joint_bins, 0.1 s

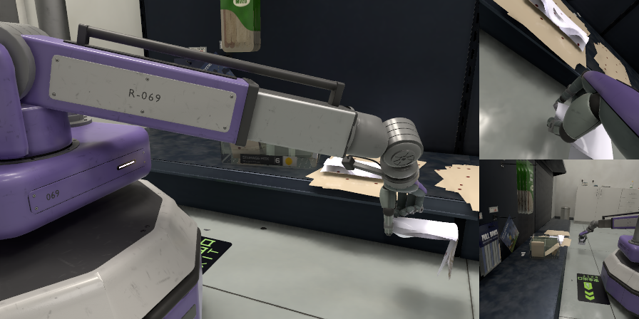R joints -32 76 142 32 -58 -65, 559 425 157, -1 -4 -100, 11 99 -4, 8, tips 15 29 122, 16 68 122, 6 35 84, -8 31 77, -18 32 69. Torso joints 9. Camera 607 -378 534, -42 86 -29, 90 44 -2

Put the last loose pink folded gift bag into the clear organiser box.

128 128 128 128 128 128 21 128 128 128 128 128 128 128 128 128 128 128 128 128 128 128 130
